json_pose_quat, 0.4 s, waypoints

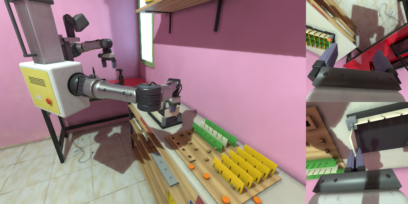R 352 -593 118, 1 1 -100, 58 81 1, 2. L 449 12 336, 0 0 -100, 0 100 0, 94. Base. Camera -442 -883 557, 80 44 -41, 48 -88 -1
{"right": {"position": [0.352, -0.593, 0.118], "rotation": [0.001, 0.306, 0.952, 0.005], "gripper": 0.002}, "left": {"position": [0.449, 0.012, 0.336], "rotation": [0.000, 0.000, -1.000, 0.000], "gripper": 0.094}, "base": [0.000, 0.000, 0.000]}

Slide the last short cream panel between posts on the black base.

{"right": {"position": [0.352, -0.593, 0.108], "gripper": 0.000}}
